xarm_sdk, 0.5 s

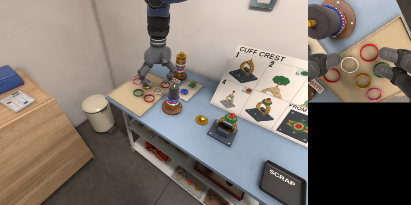R 646 156 133, -1 0 -100, -51 86 1, 57, tips 0 -41 166, 15 39 167, -15 39 167. Camera 134 21 532, 68 20 -71, 28 -96 0
arm.set_servo_cartesian([645.5, 155.8, 133.1, 179.7, -0.5, -149.4])
arm.set_gripper_position(317)
arm.move_thumb(0.0, -40.6, 165.5)
arm.move_index(15.2, 38.8, 166.6)
arm.move_middle(-15.2, 38.6, 167.2)

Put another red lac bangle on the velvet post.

arm.set_servo_cartesian([653.3, 200.4, 51.3, 179.6, -0.1, -144.6])
arm.set_gripper_position(316)
arm.move_thumb(0.0, -40.1, 165.3)
arm.move_index(15.2, 39.5, 167.1)
arm.move_middle(-15.2, 39.3, 167.4)
